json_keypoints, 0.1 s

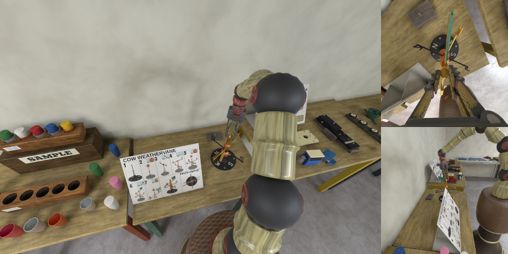R 526 -257 1026, -17 14 -98, -62 -78 -1, 23. Base. Camera 52 162 1741, 64 -22 -74, -33 -94 0
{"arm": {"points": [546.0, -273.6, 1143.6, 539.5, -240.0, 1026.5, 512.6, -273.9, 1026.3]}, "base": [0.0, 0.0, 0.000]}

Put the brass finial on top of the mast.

{"arm": {"points": [540.1, -279.6, 1142.7, 538.3, -248.4, 1025.7, 511.7, -268.1, 1025.5]}, "base": [0.1, 0.1, 0.000]}
